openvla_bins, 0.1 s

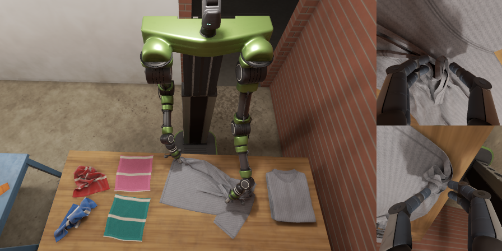R -65 244 1504, 23 43 87, -36 -80 49, 33, tips 0 -25 145, 12 24 147, -12 24 147. L 303 514 1389, 0 58 82, -85 42 -30, 39, tips 0 29 146, 12 -27 147, -12 -28 147. Base. Camera 2293, 0 -46 -89

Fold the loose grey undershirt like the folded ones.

129 130 133 129 132 131 66 128 128 128 128 128 128 128 128 128 128 128 128 128 128 128 79 128 128 128 128 128 128 128 128 128 128 128 128
